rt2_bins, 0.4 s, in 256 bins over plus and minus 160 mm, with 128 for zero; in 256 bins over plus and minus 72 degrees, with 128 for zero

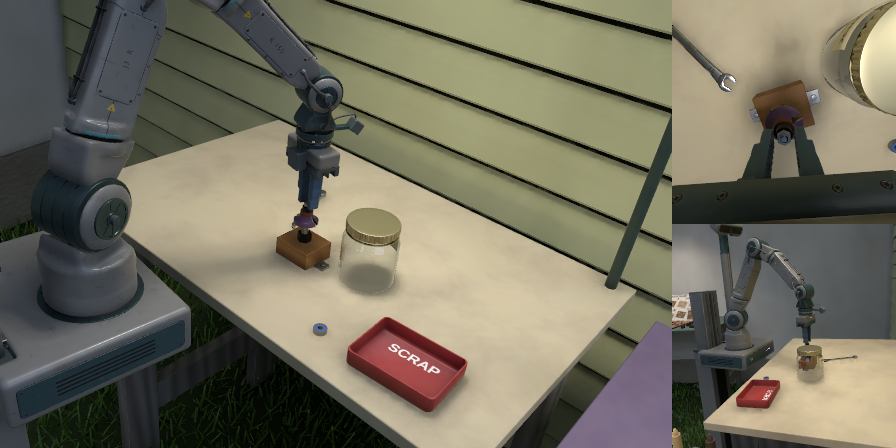R 478 -51 131, 1 0 -100, -13 -99 -1, 22. Base. Camera -291 -865 763, 62 59 -52, 73 -67 11

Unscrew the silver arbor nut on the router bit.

0 128 128 128 128 128 127 255 128 128 128
